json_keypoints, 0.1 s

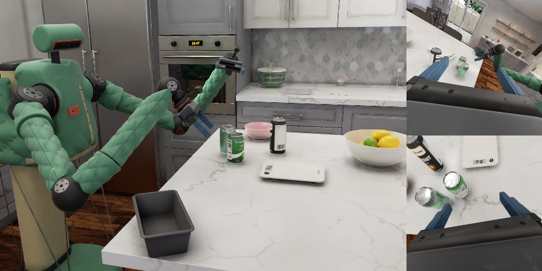R 836 -199 151, 67 12 -73, 18 -98 0, 110. L 816 262 317, 23 -97 -7, -95 -24 22, 110. Camera 1237 -1598 552, -28 92 -28, 96 28 -2
{"right": {"points": [755.3, -213.5, 238.8, 824.7, -135.3, 151.1, 847.6, -263.3, 151.4]}, "left": {"points": [788.2, 378.6, 325.4, 754.0, 246.6, 331.4, 877.0, 277.5, 302.5]}}

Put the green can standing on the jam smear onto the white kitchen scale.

{"right": {"points": [759.6, -212.5, 238.6, 826.5, -132.2, 150.8, 853.3, -259.4, 151.1]}, "left": {"points": [788.4, 378.8, 325.2, 754.3, 246.8, 331.1, 877.2, 277.8, 302.3]}}
